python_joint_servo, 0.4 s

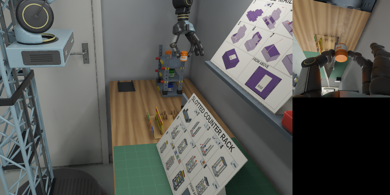R joints -20 44 2 90 -23 51 30, 761 191 1123, 4 -27 -96, 99 11 1, 34, tips 0 -30 176, 30 95 176, 0 27 178, -30 95 176. Torso joints 715. Base. Camera 348 -1068 1509, 15 88 -45, 99 -15 3
arm.servo_j([-0.341, 0.776, 0.042, 1.572, -0.396, 0.895, 0.528])
arm.gripper.move(0.034)
arm.move_thumb(0.000, -0.030, 0.176)
arm.move_index(0.030, 0.095, 0.176)
arm.move_middle(0.000, 0.027, 0.178)
arm.move_ring(-0.030, 0.095, 0.176)
torso.move(0.715)
base.move(0.000, 0.000, 0.000)

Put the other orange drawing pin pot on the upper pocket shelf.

arm.servo_j([-0.476, 0.831, 0.070, 1.435, -0.374, 1.015, 0.587])
arm.gripper.move(0.019)
arm.move_thumb(0.000, -0.016, 0.172)
arm.move_index(0.030, 0.095, 0.177)
arm.move_middle(0.000, 0.007, 0.171)
arm.move_ring(-0.030, 0.094, 0.176)
